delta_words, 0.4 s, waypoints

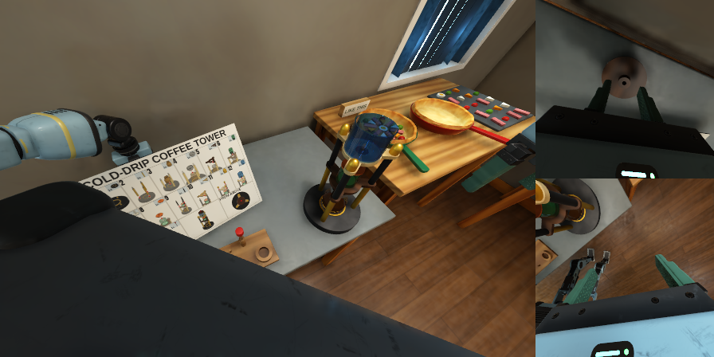R 418 255 192, 0 100 0, 100 0 5, 102. L -467 536 454, 0 100 0, 84 0 55, 46. Base. Head 20 52. Camera 1357, 0 78 62, 100 0 0

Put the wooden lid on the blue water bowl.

R right 0 L down 29 near 1 tipaway 0 B500500500
